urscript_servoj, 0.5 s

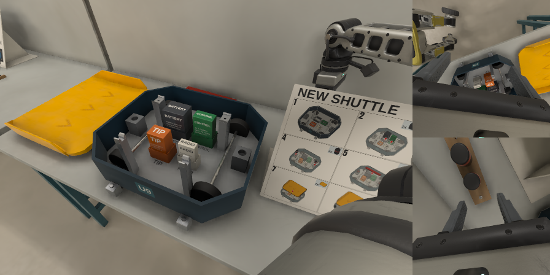R joints 115 83 -125 69 -89 92 150, 328 -620 129, -21 -4 -98, -25 97 1, 58. L joints 124 37 -85 96 -59 110 156, 380 150 406, 0 0 -100, 100 0 0, 110. Torso joints 459. Base. Head -32 45. Camera 109 -43 485, 60 -37 -71, -53 -85 0
servoj([2.0011, 1.4532, -2.1773, 1.2055, -1.5563, 1.6111, 2.6245]) # right
rq_move(120) # right
servoj([2.1621, 0.6510, -1.4902, 1.6815, -1.0277, 1.9268, 2.7224]) # left
rq_move(0) # left
set_torso([0.459])
set_base([0.000, 0.000, 0.0000])
set_head([-0.5573, 0.7839])

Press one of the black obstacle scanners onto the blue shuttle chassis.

servoj([1.8749, 1.4068, -2.2211, 1.0501, -1.4739, 1.5430, 2.6891]) # right
set_base([0.000, 0.000, 0.0002])
set_head([-0.5546, 0.7839])
